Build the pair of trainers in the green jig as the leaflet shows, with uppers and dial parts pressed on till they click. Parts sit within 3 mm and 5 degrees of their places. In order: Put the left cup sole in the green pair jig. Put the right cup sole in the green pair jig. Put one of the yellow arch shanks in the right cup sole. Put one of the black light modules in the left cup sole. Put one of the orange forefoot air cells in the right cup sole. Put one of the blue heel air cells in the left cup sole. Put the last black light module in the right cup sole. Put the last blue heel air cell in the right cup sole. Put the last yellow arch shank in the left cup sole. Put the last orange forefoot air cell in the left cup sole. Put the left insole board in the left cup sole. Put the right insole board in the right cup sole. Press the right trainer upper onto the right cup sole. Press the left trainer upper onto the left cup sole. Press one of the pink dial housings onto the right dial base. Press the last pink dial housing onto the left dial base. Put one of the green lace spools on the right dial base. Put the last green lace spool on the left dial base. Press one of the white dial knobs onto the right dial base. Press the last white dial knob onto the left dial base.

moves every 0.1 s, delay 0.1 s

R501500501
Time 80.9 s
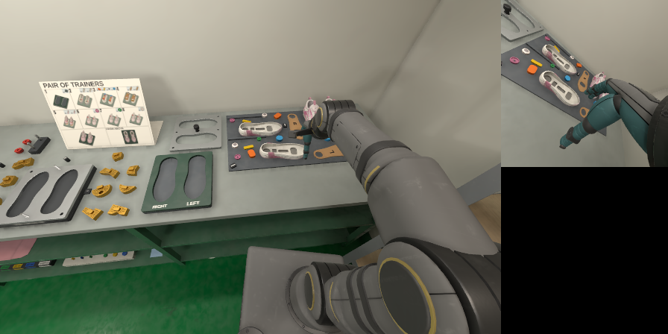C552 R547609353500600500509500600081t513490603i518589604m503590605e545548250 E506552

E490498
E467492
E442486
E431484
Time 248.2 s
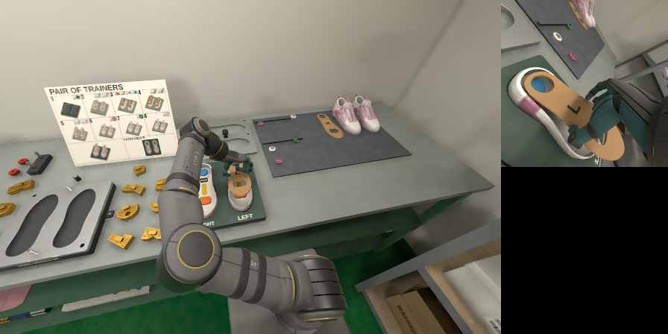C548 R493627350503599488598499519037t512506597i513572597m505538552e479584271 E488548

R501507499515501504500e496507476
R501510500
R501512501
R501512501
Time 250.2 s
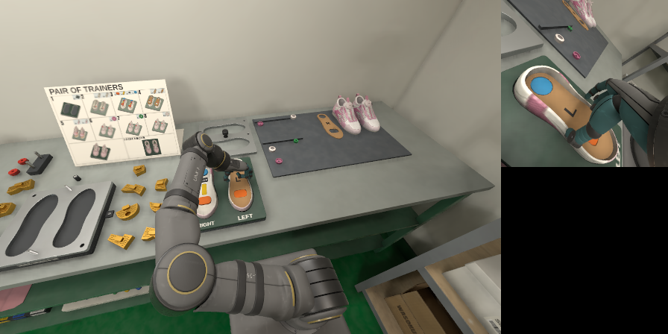C548 R493634351499600503598501518045t512500601i513578602m505537562e477587264 E488548

R501494500
R501487500
R501476500
R501470501
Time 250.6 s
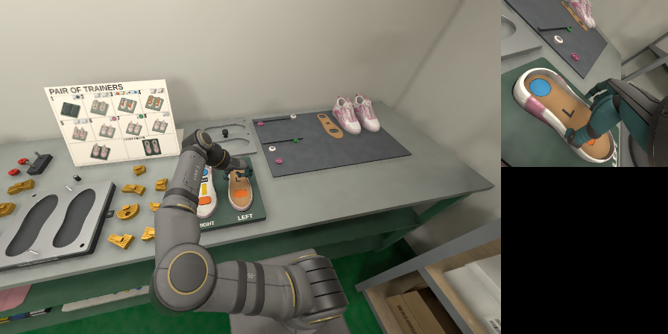C548 R493631351498600503598501518044t512500601i513578602m505536562e477587264 E488548

R501476501
hold
hold
hold
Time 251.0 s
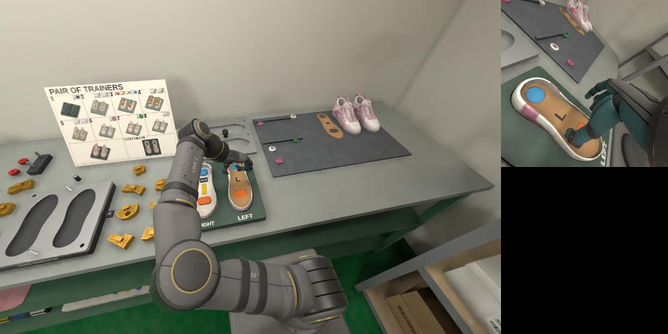C548 R493624351499600503598501518044t512500601i513578602m505536562e479584264 E488548

hold
Rt504502501i500503500m500500501
Rt526516501i502512498m499499512
Rt544536493i505529490m498524538
Rt545555478i507534485m498568537
Rt522564466i507526485m499586513
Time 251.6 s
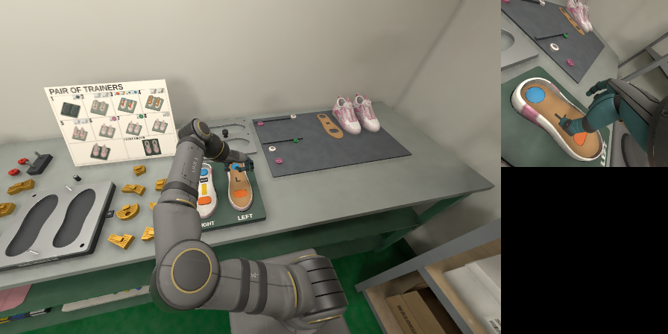C548 R493624351499600503598501518038t537513602i515591600m504537578e479584264 E488548

Rt493557466i505513490m500567490
Rt483537477i503505495m501531484
Rt487515491i501500500m501508494
Rt493500503i502498502m500480511
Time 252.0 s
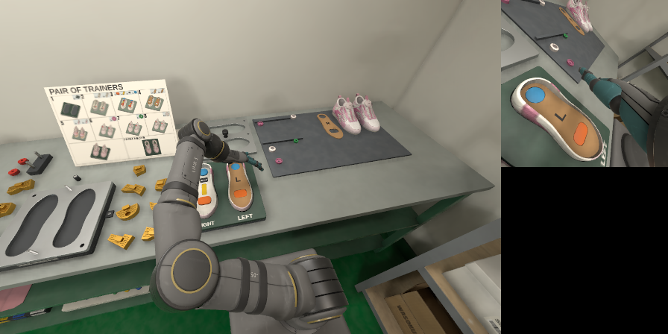C548 R493624351499600503598501518025t556582564i522616586m503622592e479584264 E488548

Rt493491512i502487511m500433510
Rt486485515i502480514m501413477
Rt480484513i502484510m501435454
Ri501489506m501473456
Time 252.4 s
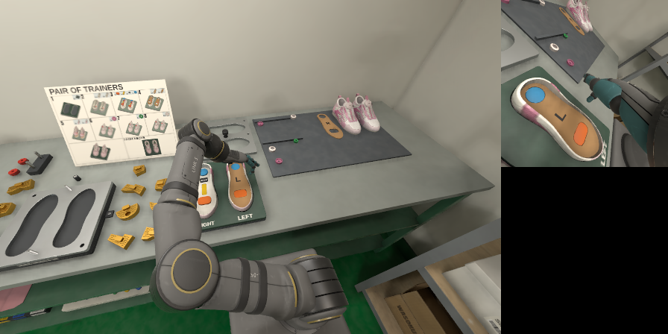C548 R493624351499600503598501518000t544578573i524606595m504560601e479584264 E488548

Rt491493504i500493503
Rt497498500
Rt499498499m500501495
R503500506500499500500
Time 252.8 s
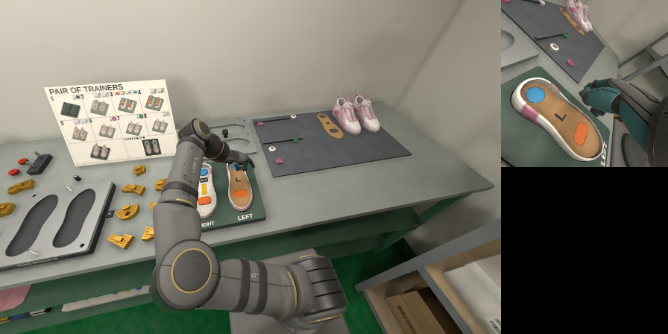C548 R493624351499600503598501518000t528567580i524593602m505533557e479584264 E488548

R508501515501497500500t500499500
R517502530502494499500t499499500
R526503546503491498500
R533503558504489497500
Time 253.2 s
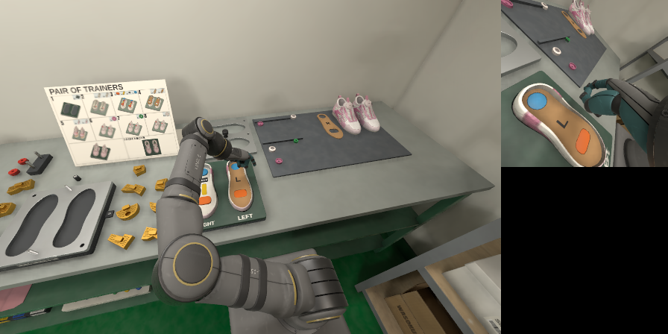C548 R496624356499600504598500522000t528566579i524593602m505534554e479583268 E488548

R537503563505488498500
R539504563505488498500
R542504561506488498500e513503543
R544504560506488498500e516504543
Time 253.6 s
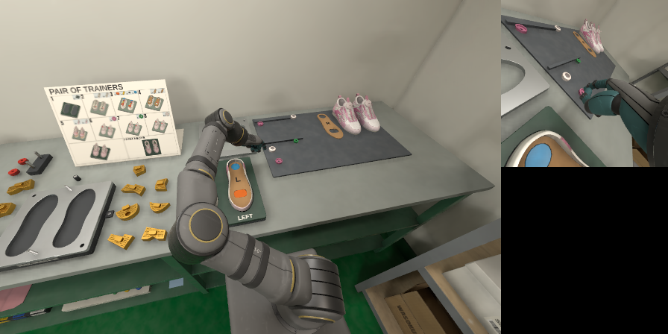C548 R508625377501600508594496535000t527565579i524593602m505534554e482583283 E488548

R547504558506487498500e520502542
R549504556506487499500e525500541
R551504554507487499500
R553503551507487500500
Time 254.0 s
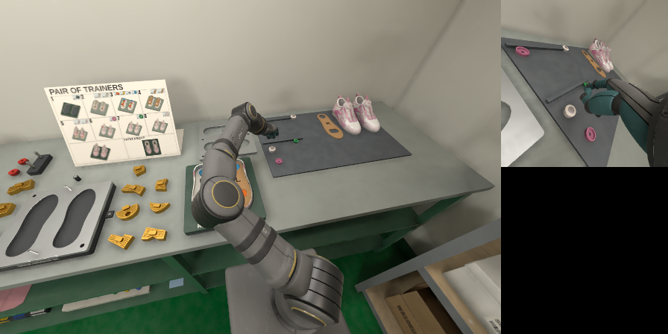C548 R524627398502599514587491548000t527565579i524593602m505534554e489585299 E488548

R556503549507487500500
R559504545507486500500
R562504542508486500500
R564504538508486500500
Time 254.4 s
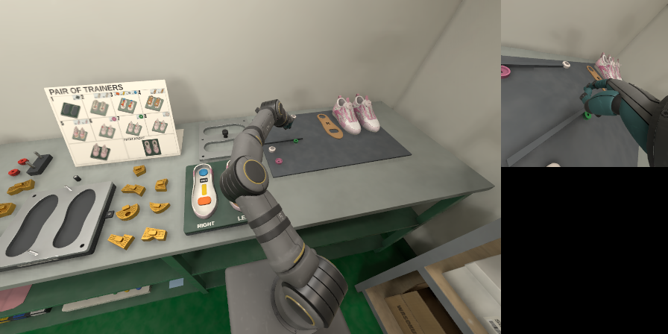C548 R543629416500598521578487561000t527565579i524593602m505534554e502584312 E488548

R567504533508485501500
R570504528507485501500
R572503522508485502500
R574504515508485502500e573512510
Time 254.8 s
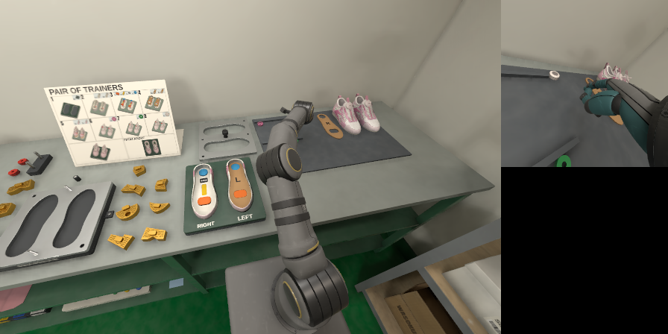C548 R566631428494596528566482573000t527565579i524593602m505534554e524584322 E488548

R575503508508484503500
R572506502508485503500
R566510498507487503500
R550514497506490502500
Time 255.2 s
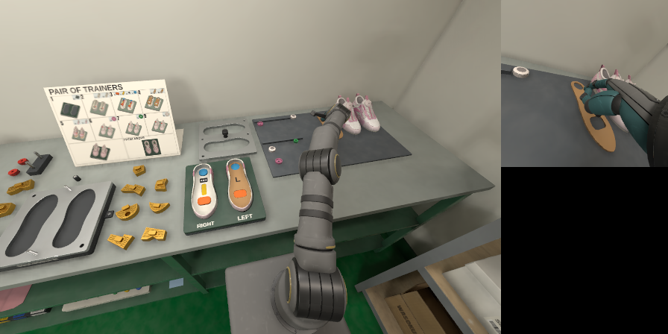C548 R591633433486593534552478582000t527565579i524593602m505534554e550590325 E488548

R528517498
R511515500
hold
hold
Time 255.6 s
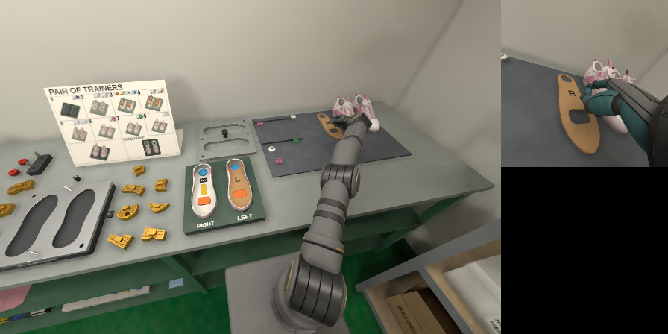C548 R604638432481591537545474585000t527565579i524593602m505534554e563601324 E488548

hold
R499500500
hold
hold
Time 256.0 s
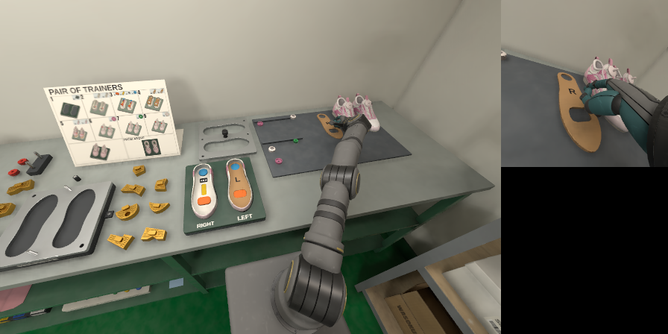C548 R604639432481591537545474585000t527565579i524593602m505534554e563602324 E488548

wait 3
R499500499
hold
hold
R500499500
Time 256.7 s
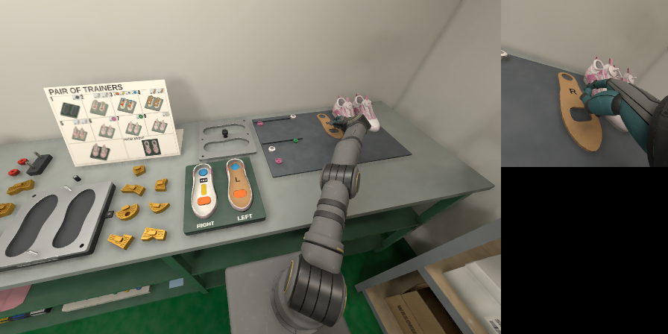C548 R603639432481591537545474585000t527565579i524593602m505534554e563601324 E488548

hold
hold
R500503500
R501507499
R501512499
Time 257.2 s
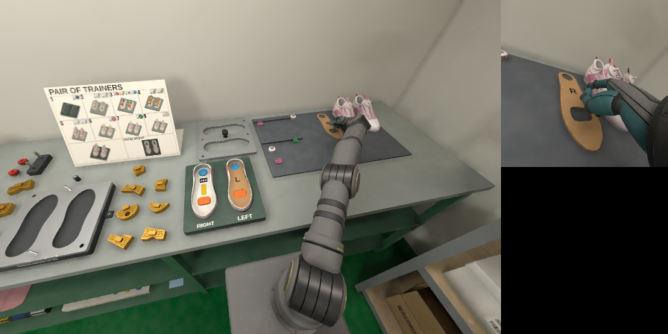C548 R603640432481591537545474585000t527565579i524593602m505534554e563601324 E488548

R501513498
R501512499
R501509498
R498506493
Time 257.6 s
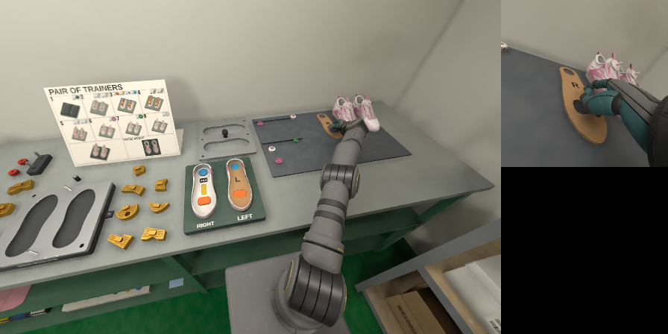C548 R604645431481591537545474585000t527565579i524593602m505534554e563602324 E488548

R495503485
R492500479
R491500476
R491500475e495466485
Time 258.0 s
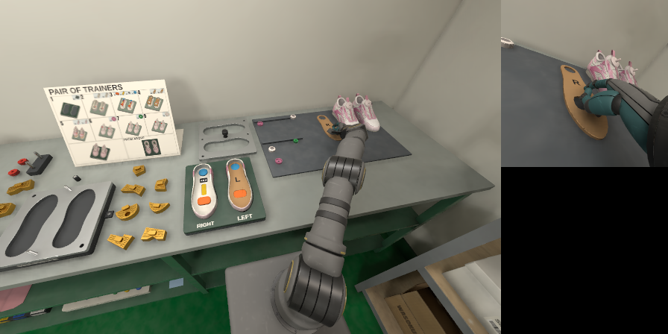C548 R602645426481591538546474585000t527565579i525593602m505534554e561593322 E488548

R491500475i499498500e497470485
R492500475e498473484
R492500475
R491500475i499498501
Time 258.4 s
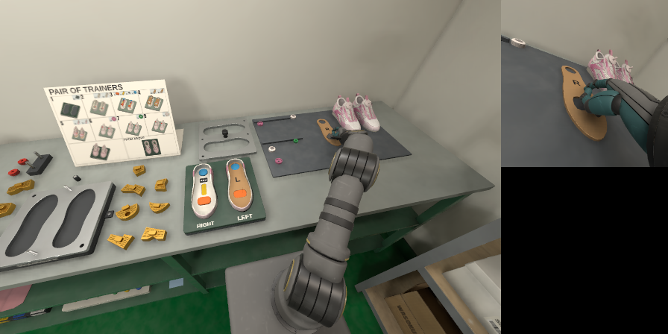C548 R599645417482591538546474585000t527565579i524592601m505534554e560581316 E488548

R491500475i500497501
R491500475
R492501476i500498501
R492501476i500500501
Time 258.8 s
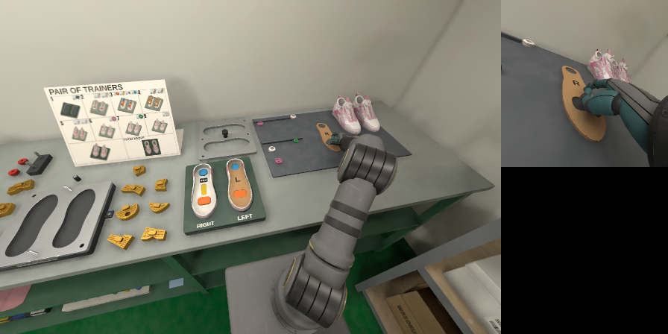C548 R596645408482591538546474585000t527565579i524591602m505534554e561573309 E488548

R492501475
R491500475
R492499476i499499500
R494495483i499498500
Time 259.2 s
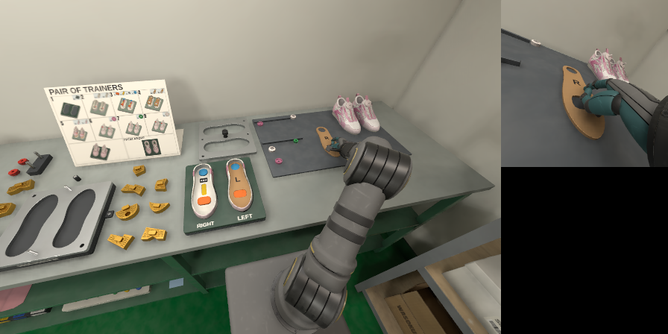C548 R594645400482591538545474585000t527565579i524593602m505534554e560567303 E488548

R496489490i499500500
R498487496
R499488499i501501500
hold
